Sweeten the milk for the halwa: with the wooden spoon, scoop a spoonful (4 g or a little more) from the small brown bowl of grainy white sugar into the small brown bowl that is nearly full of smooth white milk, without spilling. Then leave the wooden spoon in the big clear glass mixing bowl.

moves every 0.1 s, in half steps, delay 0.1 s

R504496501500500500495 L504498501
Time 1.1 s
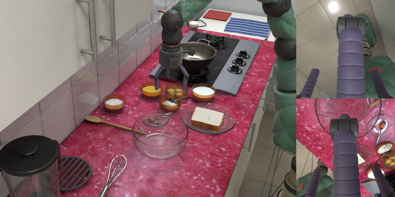C532 R522684562500600500408500540102e590591608 L632684490500600500408500540102e703590529

R498504506500498500500
R489514511499494502487
R472538524497486501500
R453562536497478503486
R435582548497470503500
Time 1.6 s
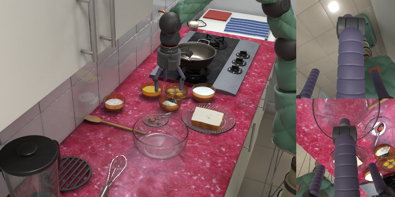C532 R519688564500600499407500536087e589592608 L632684490500600500408500540102e703590529

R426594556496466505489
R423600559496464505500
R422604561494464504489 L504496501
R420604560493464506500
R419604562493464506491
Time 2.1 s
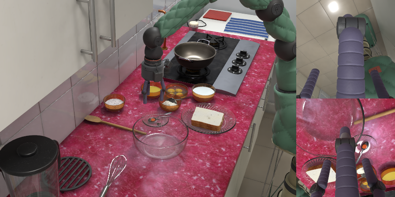C532 R504707574499600496401499514062e577602607 L632684490500600500408500540102e703590529

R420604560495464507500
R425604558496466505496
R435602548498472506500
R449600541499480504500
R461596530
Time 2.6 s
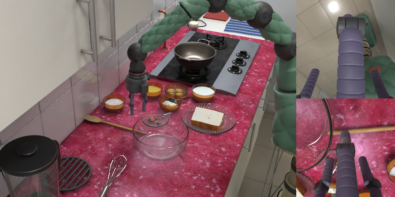C532 R489728585497600493400497491051e564618609 L632684490500600500408500540102e703590529

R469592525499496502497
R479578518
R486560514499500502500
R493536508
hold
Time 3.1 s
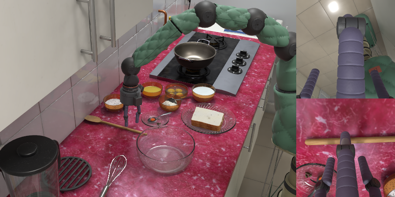C532 R484744589497600492401496488048e557633609 L632684490500600500408500540102e704590529

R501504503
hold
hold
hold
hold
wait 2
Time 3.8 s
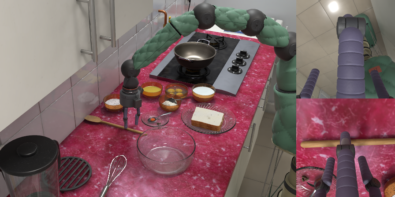C532 R483746589497600492401496488048e556635609 L632684490500600500408500540102e703590529

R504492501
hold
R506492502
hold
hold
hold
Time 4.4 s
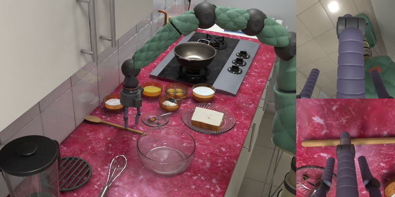C532 R484746589497600492401496488048e556634609 L632684490500600500408500540102e703590529

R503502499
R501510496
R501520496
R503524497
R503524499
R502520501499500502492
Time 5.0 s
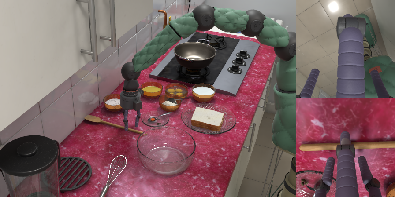C532 R483749589497600492401496488048e556637609 L632684490500600500408500540102e703590529

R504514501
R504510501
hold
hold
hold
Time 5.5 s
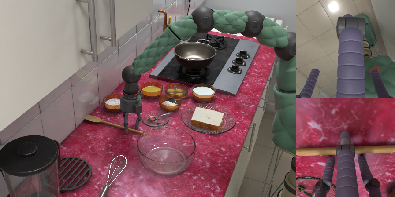C532 R484752589496600492401495488048e555639609 L632684490500600500408500540102e703590529

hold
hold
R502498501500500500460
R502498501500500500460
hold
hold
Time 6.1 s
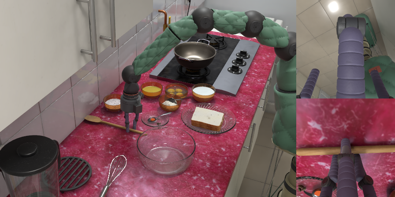C532 R484752589497600492401496488020e555639609 L632684490500600500408500540102e703590529

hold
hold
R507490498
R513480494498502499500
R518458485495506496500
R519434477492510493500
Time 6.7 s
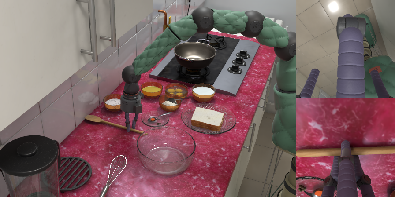C532 R484752588497600492401496488018e555638609 L632684490500600500408500540102e703590529

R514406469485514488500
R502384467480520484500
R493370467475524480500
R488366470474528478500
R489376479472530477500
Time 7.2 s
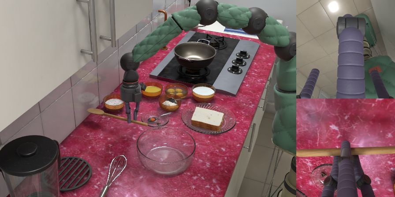C532 R485735583503598483400503499018e558630609 L632684490500600500408500540102e703590529

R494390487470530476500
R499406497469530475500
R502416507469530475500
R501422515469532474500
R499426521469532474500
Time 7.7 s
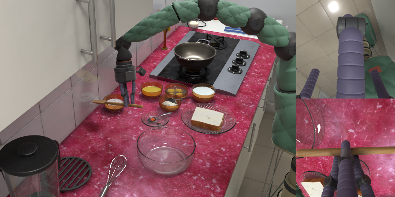C532 R484715580513592463404520517018e558628613 L632684490500600500408500540102e703590529

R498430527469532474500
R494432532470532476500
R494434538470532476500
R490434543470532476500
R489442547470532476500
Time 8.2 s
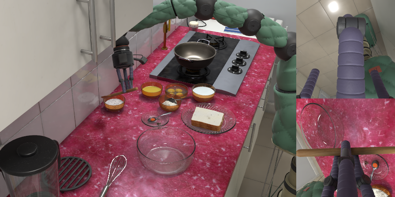C532 R482702585517580442414541531018e557630620 L632684490500600500408500540102e703590529

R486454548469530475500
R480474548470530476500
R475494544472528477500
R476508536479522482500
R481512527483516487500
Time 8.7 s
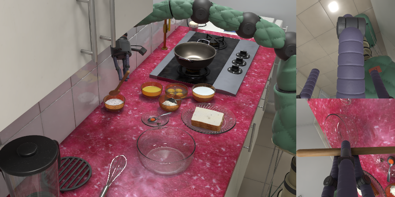C532 R478694594515564424430561537018e555638628 L632684490500600500408500540102e703590529

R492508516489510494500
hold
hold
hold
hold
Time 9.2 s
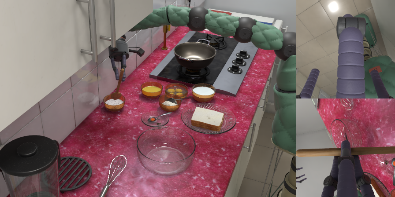C532 R476696598513557419436567537018e553646631 L632684490500600500408500540102e704590529

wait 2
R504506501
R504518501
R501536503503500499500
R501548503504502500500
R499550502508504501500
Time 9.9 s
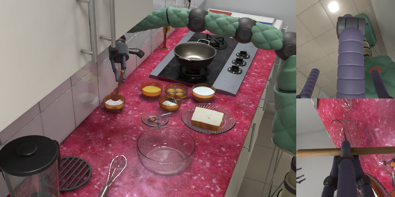C532 R475699598513557419436567538018e553648631 L632684490500600500408500540102e703590529

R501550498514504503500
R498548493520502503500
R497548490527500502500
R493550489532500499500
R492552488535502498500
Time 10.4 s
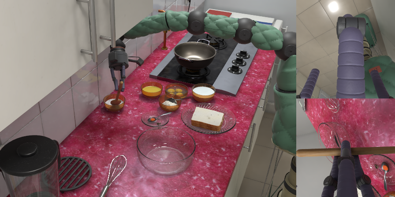C532 R474710597511565425437563545018e552650630 L632684490500600500408500540102e703590529

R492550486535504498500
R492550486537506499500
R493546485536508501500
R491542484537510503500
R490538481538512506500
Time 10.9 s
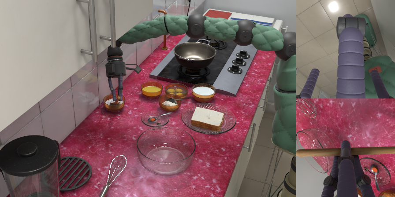C532 R472720594511580442439552560018e551651623 L632684490500600500408500540102e703590529

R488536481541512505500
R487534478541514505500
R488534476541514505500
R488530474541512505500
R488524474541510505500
